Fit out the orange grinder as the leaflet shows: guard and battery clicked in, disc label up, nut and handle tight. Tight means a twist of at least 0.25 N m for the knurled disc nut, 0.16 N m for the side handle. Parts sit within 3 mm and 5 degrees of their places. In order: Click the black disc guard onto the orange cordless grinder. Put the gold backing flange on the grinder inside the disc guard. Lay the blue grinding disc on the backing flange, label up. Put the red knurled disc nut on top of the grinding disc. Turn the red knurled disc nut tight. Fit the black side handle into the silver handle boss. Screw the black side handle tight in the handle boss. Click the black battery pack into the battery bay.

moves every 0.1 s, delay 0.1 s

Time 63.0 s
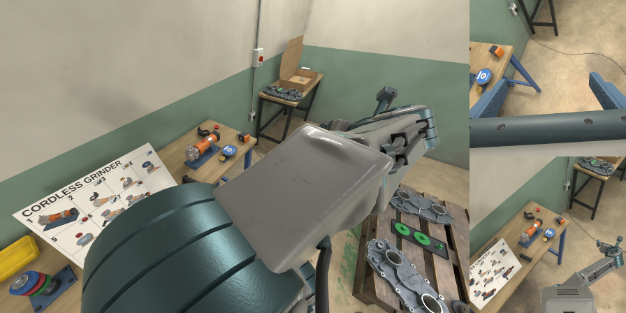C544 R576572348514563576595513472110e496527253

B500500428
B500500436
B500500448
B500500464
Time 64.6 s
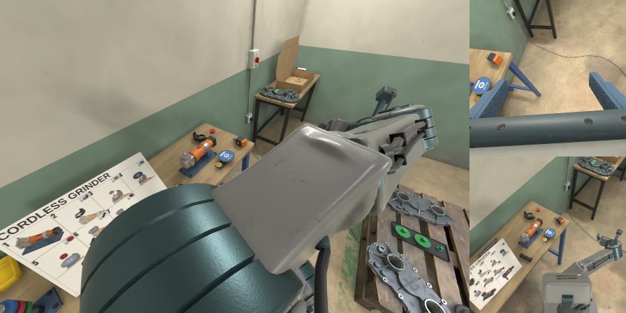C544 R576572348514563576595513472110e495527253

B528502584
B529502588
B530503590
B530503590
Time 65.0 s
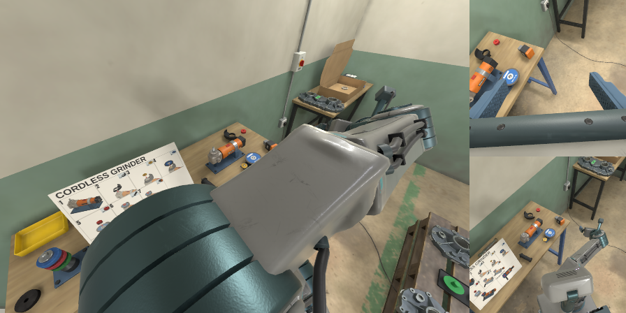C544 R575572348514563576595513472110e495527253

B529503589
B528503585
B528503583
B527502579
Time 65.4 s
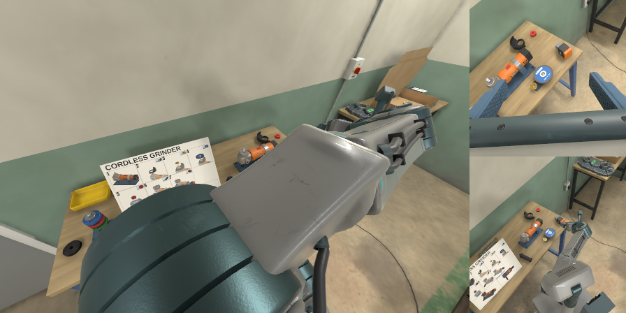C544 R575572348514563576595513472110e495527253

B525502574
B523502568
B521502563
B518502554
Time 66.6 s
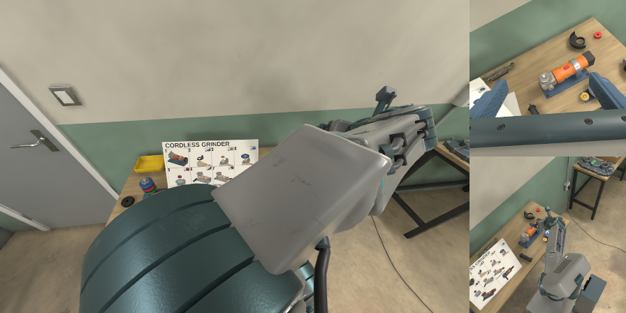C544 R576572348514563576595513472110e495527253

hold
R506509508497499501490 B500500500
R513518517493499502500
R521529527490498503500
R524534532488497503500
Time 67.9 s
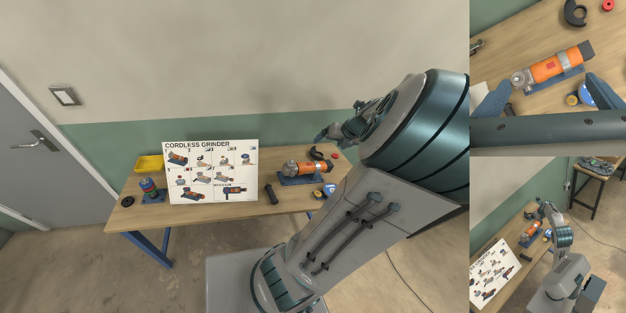C544 R599606380499588547598511481100e557522285

R525536535493493499500
R526535535494492499500
R527535535495491498500
R527535535496491498500
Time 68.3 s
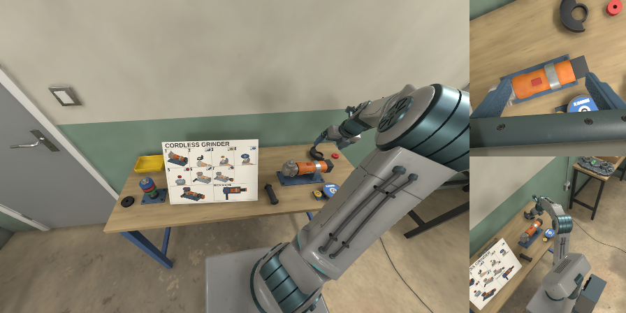C544 R609621394495592538599509490100e574534302

R526535536497491498500e534540538
R526535536497490497500e531543536
R527535536498489497500
R526535536499489496500
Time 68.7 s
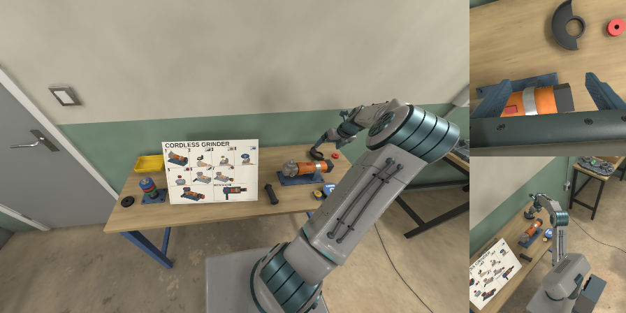C544 R620635408494594532600505504100e587551317

R526535536500489496500
R525532534500489496500
R521526528500491497500
R514518521500493498500
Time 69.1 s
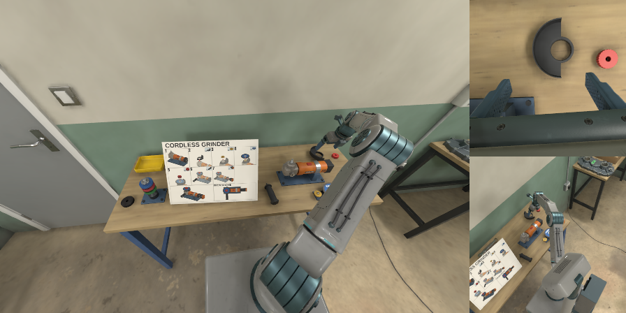C544 R630649422493595530598501519100e593572331

R507509511
R503503504
hold
hold
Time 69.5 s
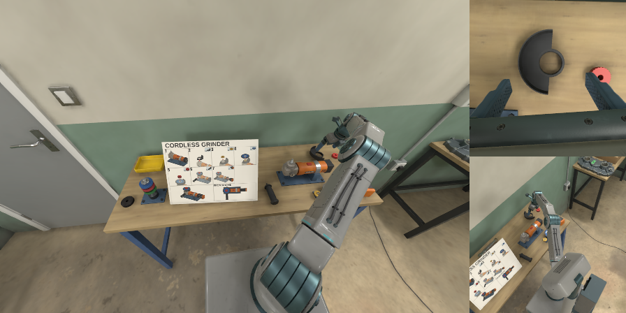C544 R632653426493595529597500523100e594578334

hold
R495507503501499500500
R491516506501498500500
R490527509
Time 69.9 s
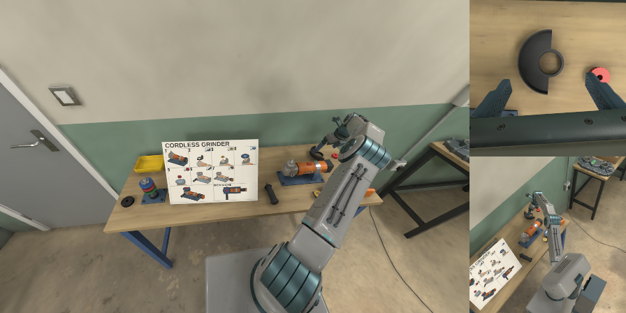C544 R631654427492595530597500524100e594578334

R493532511
R495532510
R497527509
R498521506
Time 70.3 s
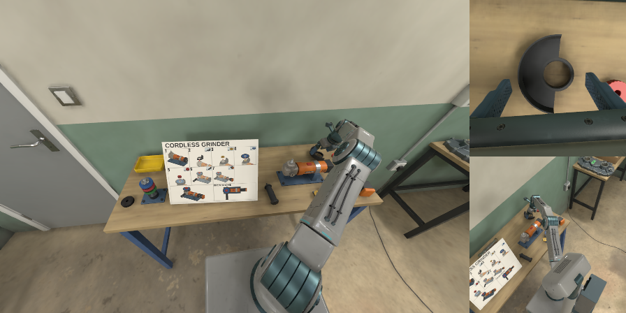C544 R629666430492595530597500525100e593587338

R499515505
R499508503
hold
hold
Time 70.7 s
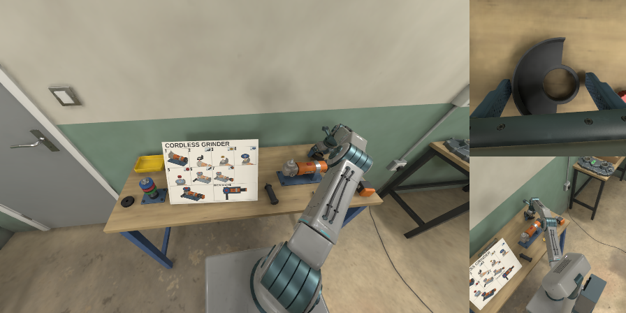C544 R628671432492595530597500525100e593590340

R500500500500500500460
R500500500500500500460
R500500500500500500460
R500500500500500500490
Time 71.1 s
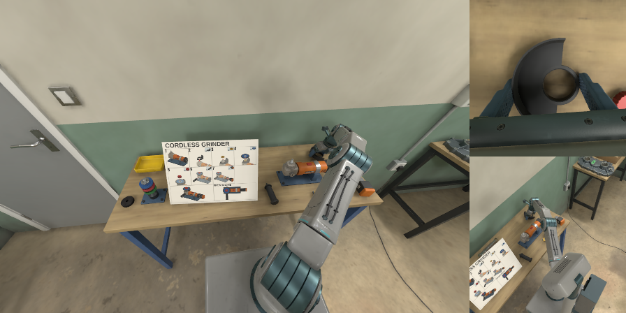C544 R628671432492595530597500525083e593590340

R500500500500500500490
R500500500500500500490
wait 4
R499487499500498499500
R498475497500496498500
R494470494499490496500
R490477491498485495500e499479493
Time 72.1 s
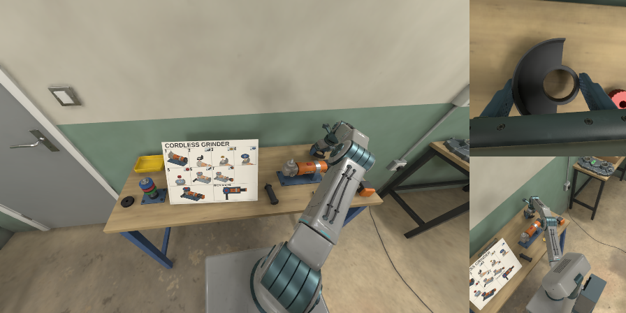C544 R627664431493595529595497531083e592584339

R488483491497482494500e499481493
R488486490497481494500
R487487490497480494500
R487488490497480494500
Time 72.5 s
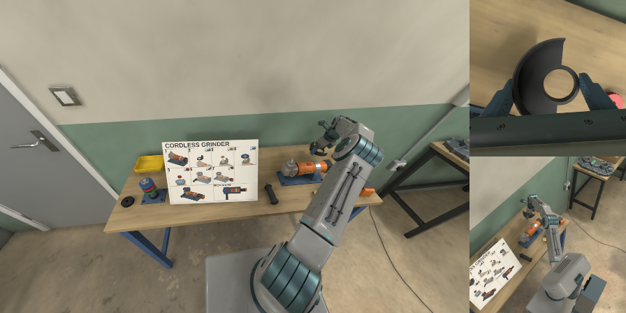C544 R622659427494597524583492555083e591577336

R488487490497481494500
R488488489497481495500
R488487490497481495500
R488487490497480496500
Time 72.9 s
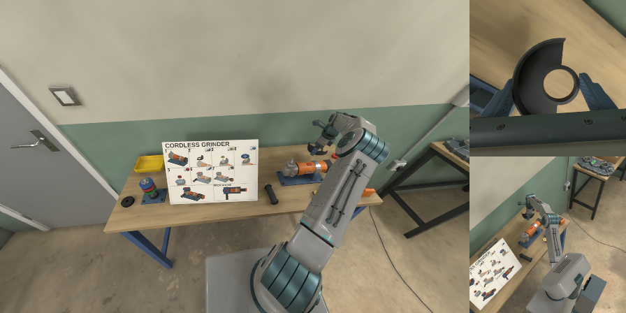C544 R618654423496598519565488575083e589570333

R487487490497480496500
R488488489497480496500
R487488489496481496500
R487487490496481496500
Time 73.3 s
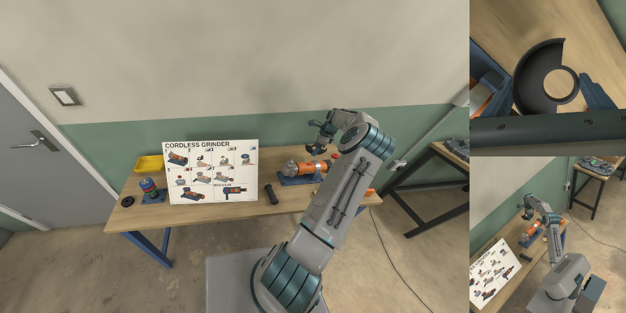C544 R613649419497599514541489591083e587565331

R487487490496480496500e498490494
R488487490497480497500e499490493
R489488489497480498500e498490493
R487488490496480498500e496490495
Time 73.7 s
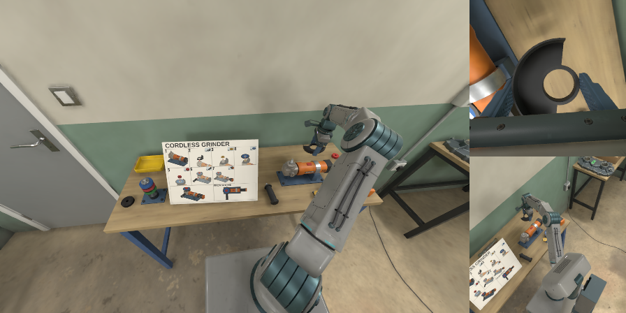C544 R608644415498600509514492599083e586560328

R487489490496480497500e496491495
R488489490496480498500
R488490490496480498500
R488492490496481498500
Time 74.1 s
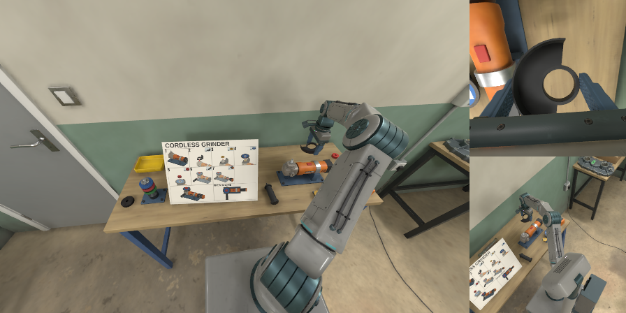C544 R603639411500600503485497599083e584556326

R487493490496481499500
R488493490496480499500
R489492489496480499500
R488493490496480500500
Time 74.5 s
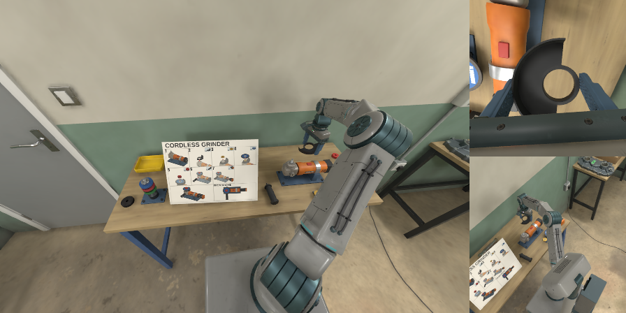C544 R598637407502600498459503591083e582553325

R487492490495480500500
R488493490495480500500
R487492490495480500500e500496496
R488492490496480501500
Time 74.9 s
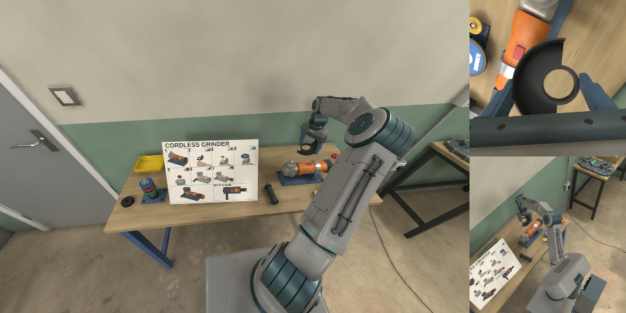C544 R593634403503600492435508576083e582551323

R488493489495480501500
R488493490495481501500
R487493490495481501500
R488493490495480502500
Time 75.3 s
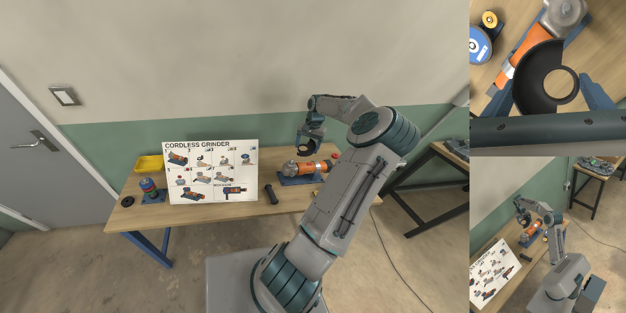C544 R589631399505599487417511555083e581549322

R488494490495480502500
R488495490495481502500
R487496490495481502500
R488497490495481503500e502499497
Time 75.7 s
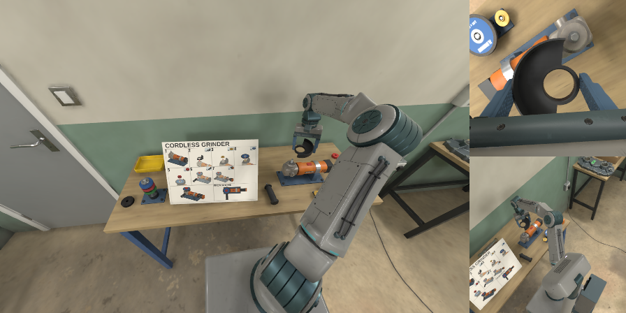C544 R584629395506598482405512529083e580548321

R488498490495480503500e503500498
R489499490495480504500
R487500490494481504500
R488502489494481504500
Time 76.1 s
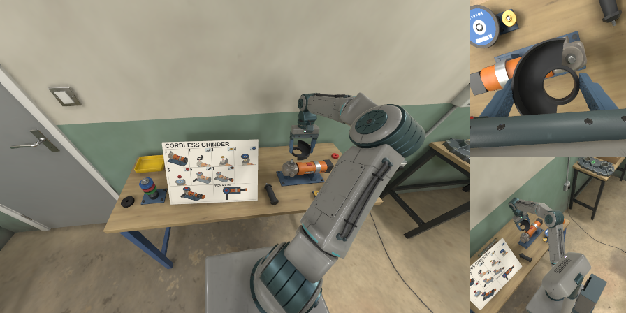C544 R579629391507597476400508502083e581548320

R488504490495481504500
R489504490495482504500
R491503492496485503500
R493502495497489502500
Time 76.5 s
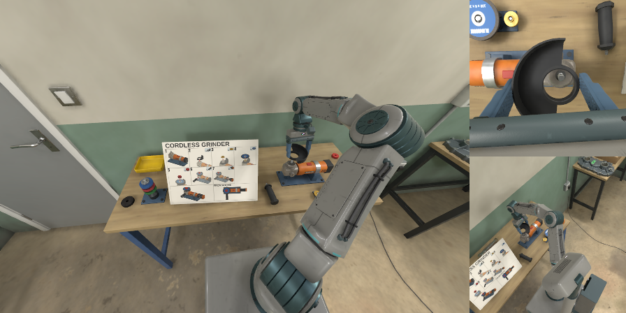C544 R575631387509596472403502477083e581548320

R496501497498494501500
hold
hold
hold
R502511501500501500500
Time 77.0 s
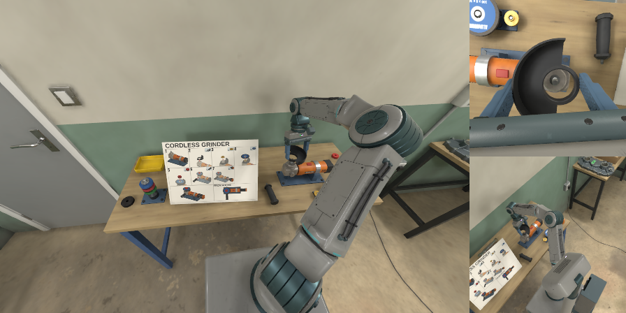C544 R574631386509595470404501472083e581548320

R503523501e508512507
R503527501
R502522501
R501516500500500500500
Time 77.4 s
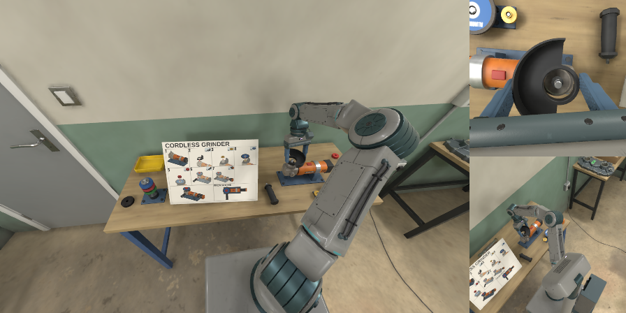C544 R575639387509595470404500472083e583552323

R500512500
R500507500
hold
hold
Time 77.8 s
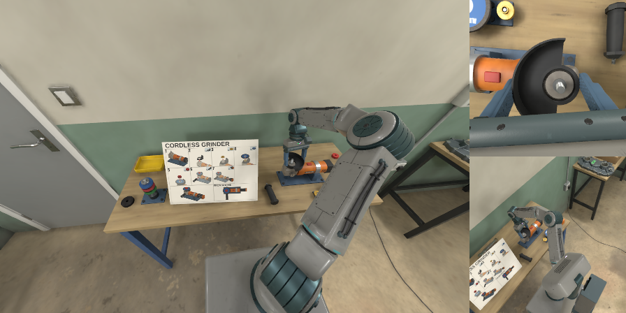C544 R575643387509595470404500472083e584554324

hold
R500502500
R500504500
R500506500
R500508500
R500511500
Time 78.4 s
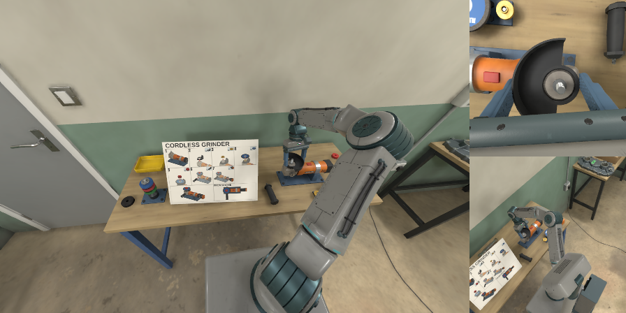C544 R575644387509595470404500472083e584554325

R501513500501500499500
R501515500
R501515500
R501514499
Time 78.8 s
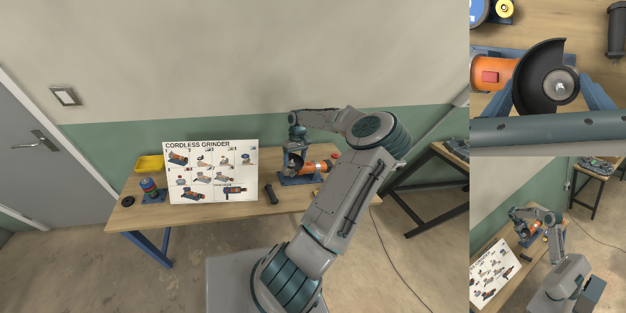C544 R575645388509595470404500471083e584554325

hold
R501512499
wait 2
R501507500500502499500
R501504500
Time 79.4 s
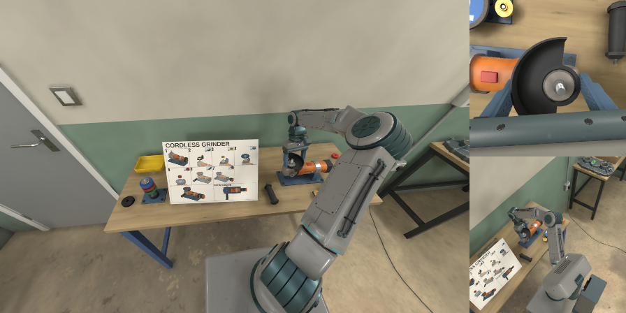C544 R575645387509595470404500471082e584554325

R500501500500502500500
R500498500
hold
hold
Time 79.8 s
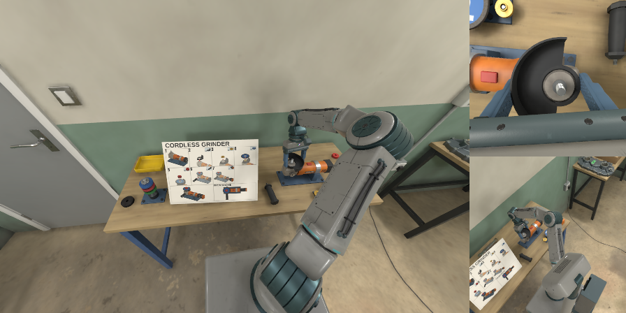C544 R575645387509595470404500471082e584554324

R500499500
R500500500500502500517
hold
hold
hold
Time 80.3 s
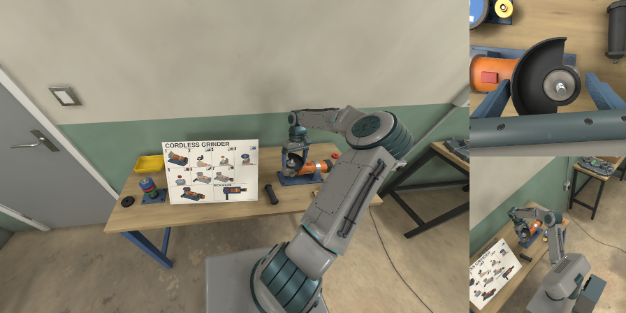C544 R575645387509595470404500472099e584554324

hold
hold
R499488504e499500500
R498474508e496496500
R497459511e491492499
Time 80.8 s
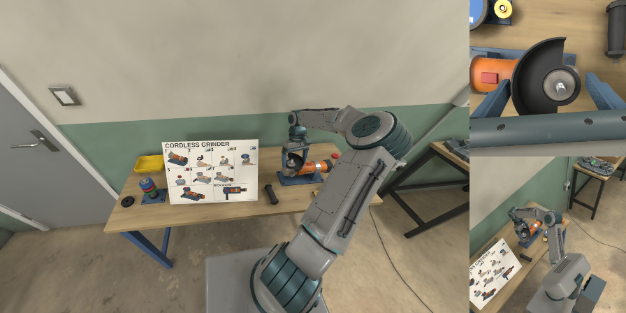C544 R574642388508595470404500473099e583553324

R497453509e489489498
R498447506e488487495
R499446502e489485493
R499454500e490488494
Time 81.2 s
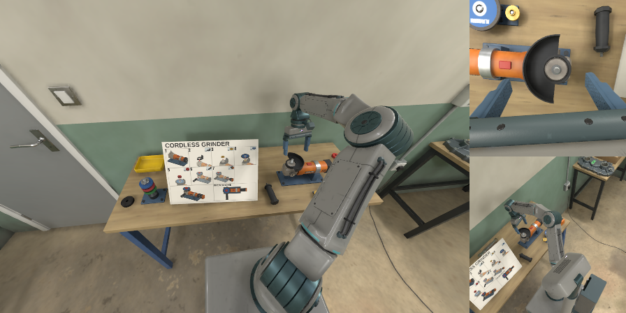C544 R574623391508595470404500473099e579548322

R499467500e493492496
R500483500
hold
hold
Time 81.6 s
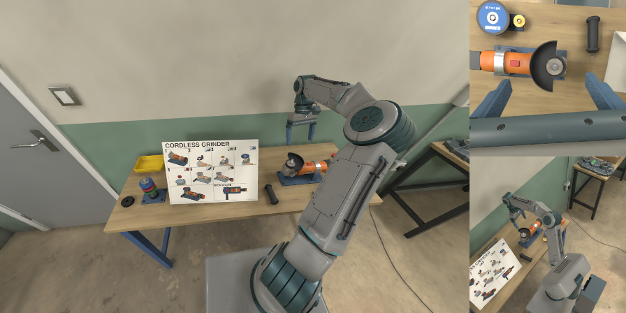C544 R574611391508595470404500473099e577546321

hold
hold
B500500501
B497500507
B491500520
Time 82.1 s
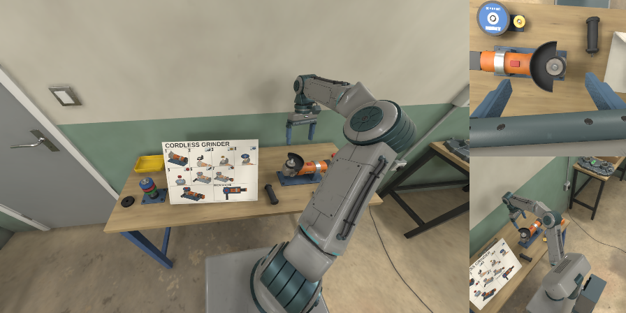C544 R574611391508595470404500473099e577546321

B484499537
R499499499 B478499552
R498499500500499500500 B474498563
B470498570
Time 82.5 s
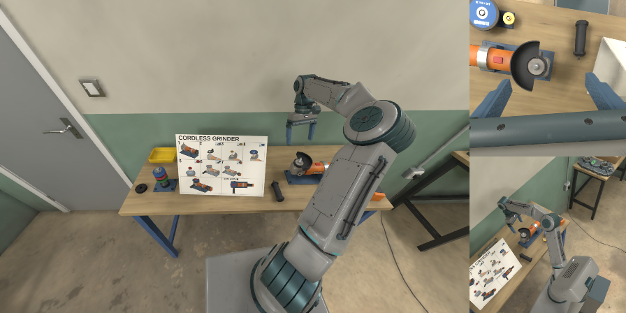C544 R573611391508595470404500473099e577546321

B467498577
R499500499 B465497579
B465497581
B467497577
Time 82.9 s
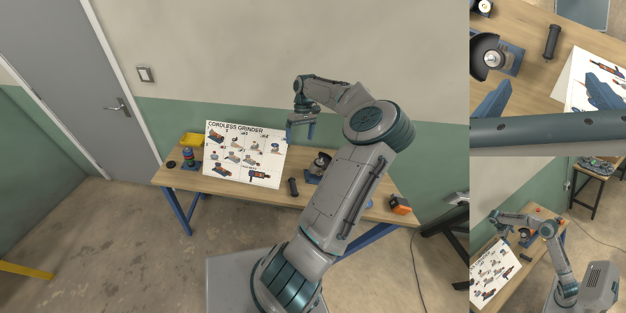C544 R573611391508595470404500472099e576546321

B470498568
B474498558
R501500500 B479499547
R501500500 B485499534
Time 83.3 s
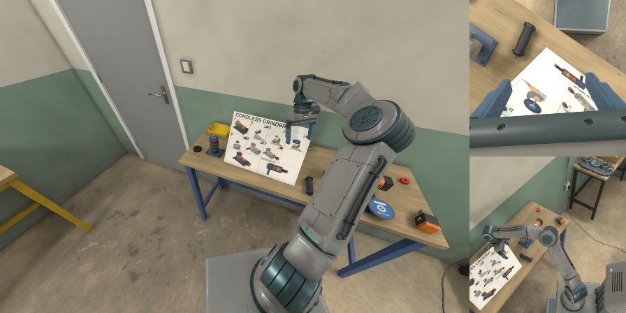C544 R573611391509595470404500472099e576546321

B492499519
R502501501
R502500501
hold
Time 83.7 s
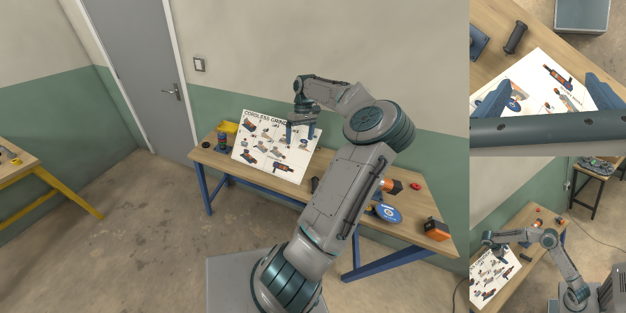C544 R573611391509595470404500472099e577546321

hold
hold
hold
R510504493500496499460
R522508485500491498460
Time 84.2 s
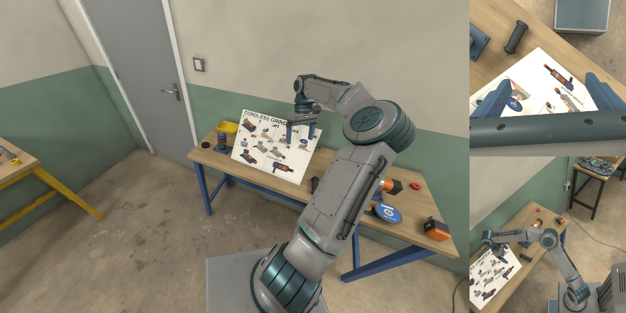C544 R575612390509595470404500471094e577546320

R535512476500486497460
R541514473500482497484
R544516470499481497500e514491470
R545515470499481496500e514492470
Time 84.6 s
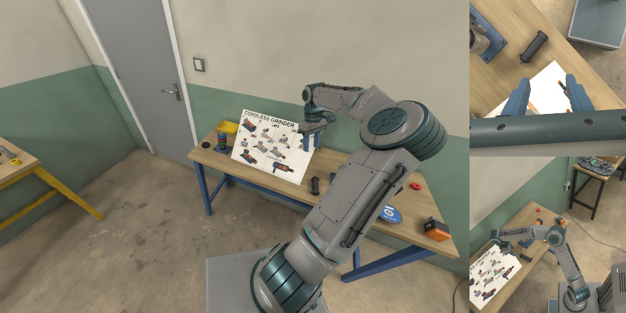C544 R590617380519594473413503450047e582542310

R546516469498481496500e512493470
R545515469498481496500e510493472
R545515470497481496500e509495473
R545515470497481495500e508496474
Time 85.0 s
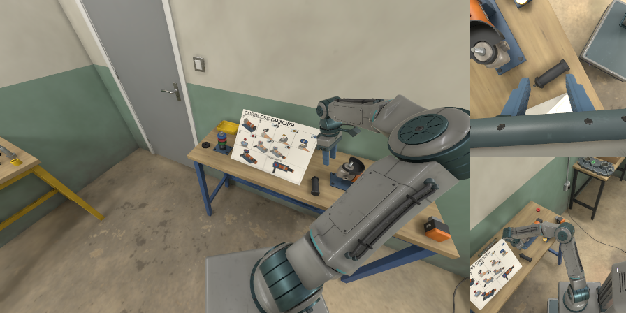C544 R608624368531592477430506429047e586539298

R545516470496482495500
R545515469496482495500
R545516470495482495500
R543519470495482495500
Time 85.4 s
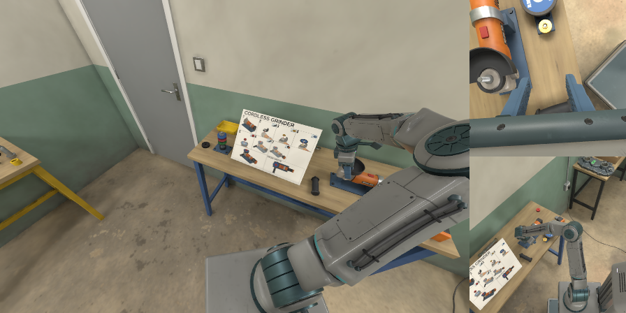C544 R626630356542589481451505413047e589538289

R537529475495485495500e515507486
R532538479496488496500e520514492
R527545483496490496500e522518498
R524545484497491496500e521519500
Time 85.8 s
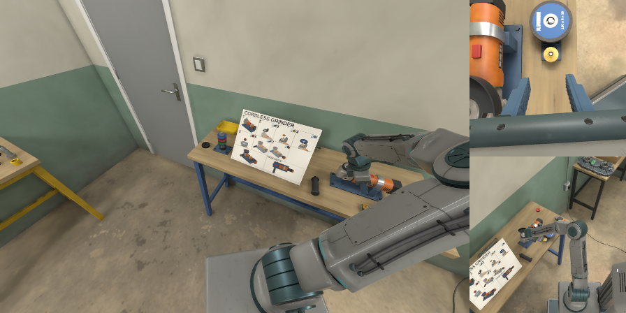C544 R640644347550585484468502405047e596543285

R517537487497492497500
R513526491498495498500
R506513496499497499500
hold
